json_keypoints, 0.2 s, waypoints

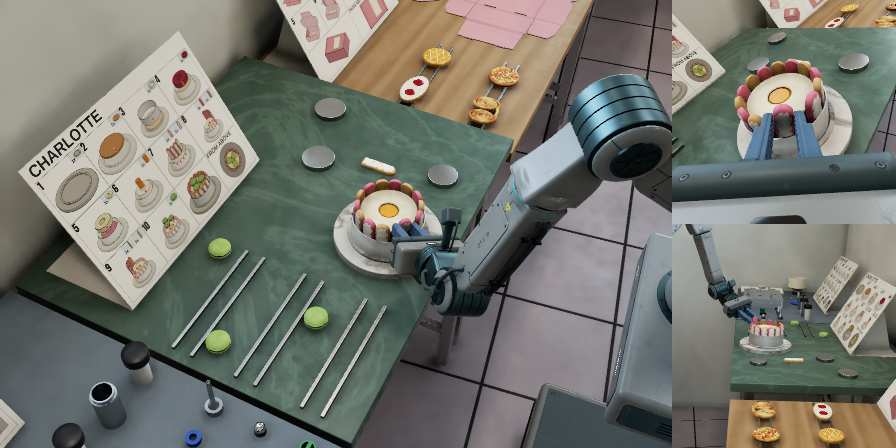R 556 53 91, 61 -70 -38, -79 -58 -20, 22. Base. Camera 312 899 1065, 27 -62 -74, -92 -40 -1
{"arm": {"points": [482.8, 136.3, 137.4, 572.3, 65.1, 95.4, 539.1, 40.6, 87.2]}, "base": [0.0, 0.0, 0.000]}

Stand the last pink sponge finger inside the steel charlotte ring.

{"arm": {"points": [483.6, 135.8, 126.3, 572.6, 64.1, 84.3, 539.8, 40.1, 76.1]}, "base": [0.1, 0.0, 0.000]}
